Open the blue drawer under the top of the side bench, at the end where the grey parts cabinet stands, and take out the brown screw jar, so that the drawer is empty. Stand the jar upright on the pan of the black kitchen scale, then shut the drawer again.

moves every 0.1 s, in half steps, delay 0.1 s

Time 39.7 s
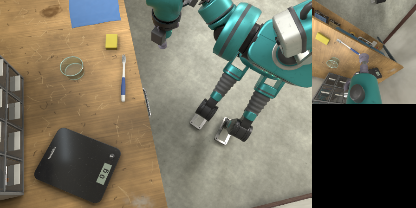C569 R512635346500600500583500444040e520614412

hold
R499504489494502494500
R499510470482508484500
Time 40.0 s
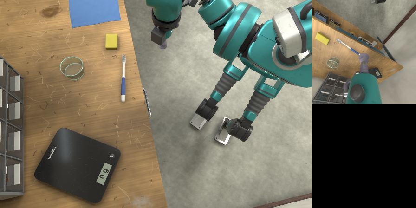C569 R512636345502600498582497443040e519614412

R498514460476510476500
R498514460476510476500
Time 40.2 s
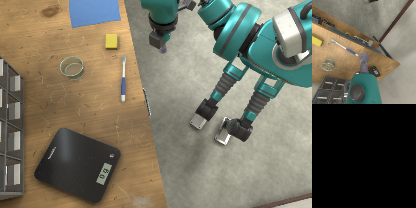C569 R512637342508599491580488441040e518615411

R498514460476510478500
R500514460474510477500
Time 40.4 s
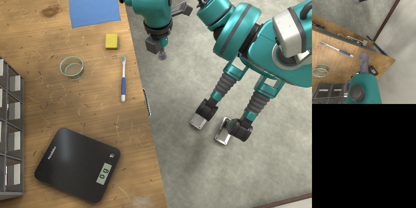C569 R512639336519596480575472440040e515620410

R500514460474512475500
R498514460474512475500
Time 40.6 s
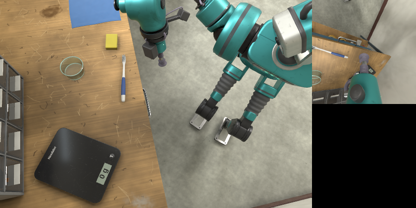C569 R512640333525593472571463440040e514622410

R500514462474512477500
R499514464474512477500
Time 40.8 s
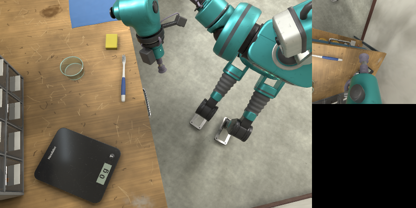C569 R511642327533585459562448441040e511628411

R499514464474512477500
R501516465476512478500
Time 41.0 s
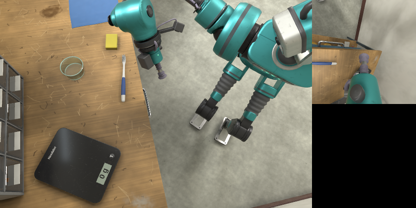C569 R511643323539577450554437444040e509632411

R500516466476514478500
R500516468474514477500
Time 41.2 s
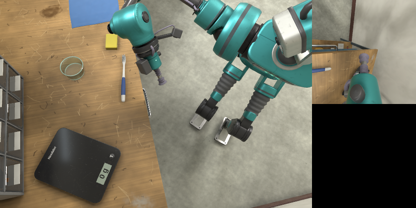C569 R512645319542569441545427448040e508637411

R501516471474514477500
R501516471476516478500
